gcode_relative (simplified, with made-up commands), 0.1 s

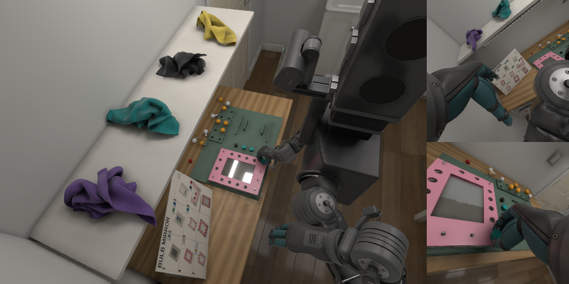R 251 -97 55, 0 0 -100, 89 -46 0, 17, tips 14 31 124, 24 62 126, 7 64 125, -11 43 56. L 72 374 574, 0 0 -100, -100 0 0, 96, tips 15 12 123, 21 -106 124, 4 -106 125, -13 -107 122. Base. Camera 159 537 1250, 28 -47 -84, -93 -36 -11

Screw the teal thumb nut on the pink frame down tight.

T1 G91 G1 X0.0 Y0.0 Z0.0 A0.0 B-0.1 C3.2 S18.0
T1 M100 (thumb) 0.0 -4.1 0.0
T1 M100 (index) -0.1 2.3 0.0
T1 M100 (middle) 0.0 2.2 0.1
